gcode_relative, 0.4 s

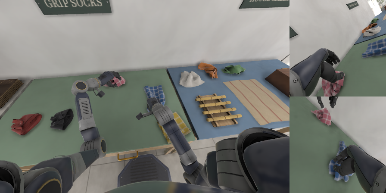R 436 -81 849, 19 2 -98, 98 10 19, 10, tips 14 34 124, 23 58 128, 4 58 126, -13 58 122, -29 62 110. L 615 122 943, 41 -38 -83, -61 56 -56, 37, tips 15 -21 124, 21 -72 125, 4 -73 125, -12 -73 121, -28 -75 110. Base. Camera 107 -8 1408, 61 -7 -79, -12 -99 0

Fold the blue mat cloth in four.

T1 G91 G1 X6.7 Y2.3 Z2.3 A0.4 B-3.7 C0.0 S37.9
T1 M100 (thumb) 0.1 -4.1 -0.1
T1 M100 (index) -1.6 3.3 -1.9
T1 M100 (middle) 0.0 7.3 0.1
T1 M100 (ring) -0.2 6.2 0.1
T1 M100 (little) 1.2 6.3 -1.2
T2 G91 G1 X18.1 Y-76.2 Z-22.3 A1.9 B1.5 C-6.1 S37.5
